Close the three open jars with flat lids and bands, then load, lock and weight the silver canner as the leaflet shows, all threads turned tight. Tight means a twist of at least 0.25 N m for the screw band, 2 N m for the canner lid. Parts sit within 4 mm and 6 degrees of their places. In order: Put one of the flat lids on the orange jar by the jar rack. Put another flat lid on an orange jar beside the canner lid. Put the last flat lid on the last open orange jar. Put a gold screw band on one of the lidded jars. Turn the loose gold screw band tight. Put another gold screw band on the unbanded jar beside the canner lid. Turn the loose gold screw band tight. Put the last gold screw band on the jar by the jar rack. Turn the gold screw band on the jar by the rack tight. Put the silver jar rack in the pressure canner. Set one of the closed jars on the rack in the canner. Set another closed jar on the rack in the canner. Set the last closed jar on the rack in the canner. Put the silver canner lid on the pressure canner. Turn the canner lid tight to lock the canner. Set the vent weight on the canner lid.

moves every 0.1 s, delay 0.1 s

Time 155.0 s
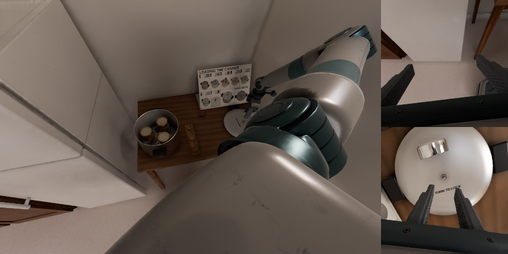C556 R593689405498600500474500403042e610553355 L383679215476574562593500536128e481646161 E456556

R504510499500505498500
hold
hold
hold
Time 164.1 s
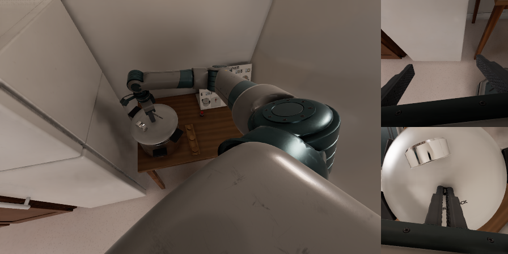C556 R443659370503600503449499586008e527592375 L384679215476575562593500536128e483646160 E456556

R500506498
R500507499
R502505499
R504501500
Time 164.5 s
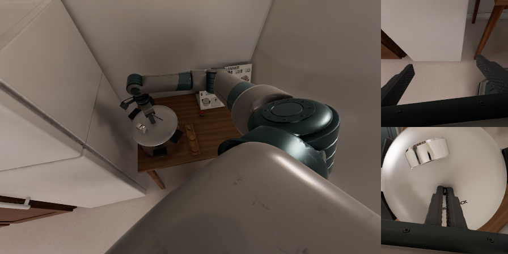C556 R443662370503600504448498586008e525594374 L384679215476575562593500536128e483646160 E456556

R506498502
R508496503
R508498503499500502500
R507501502498500504500
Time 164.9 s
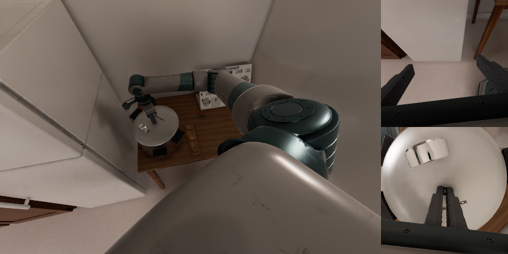C556 R445663371503600504448498585008e527594374 L384679215476575562593500536128e483646160 E456556

R506504501497500505500
R505506501497500505500
R504506501498500504500e512502500
R502506500499500503500e507501500
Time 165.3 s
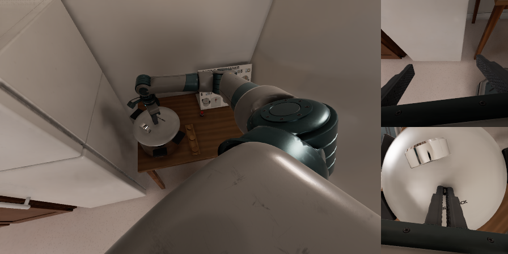C556 R446666372497600500448498585008e533595374 L384679215476575562593500536128e483646161 E456556

R500504498499500502500e502501500
R498502497e498502499
R498502497e498502499
Re499502499
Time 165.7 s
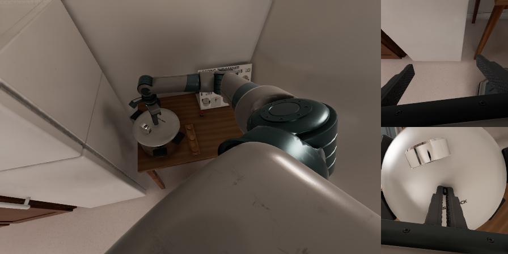C556 R446667372495600498448499586008e534596374 L384679215476575562593500536128e483646161 E456556

hold
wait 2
R500496499500500500500
hold
hold
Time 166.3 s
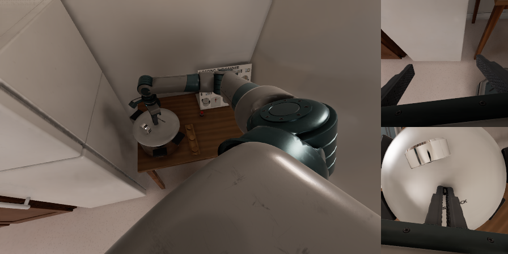C556 R446667372495600498448499586008e534596374 L384679215476575562593500536128e483646161 E456556

hold
R501496499500500500500
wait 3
R500499498501500500526
hold
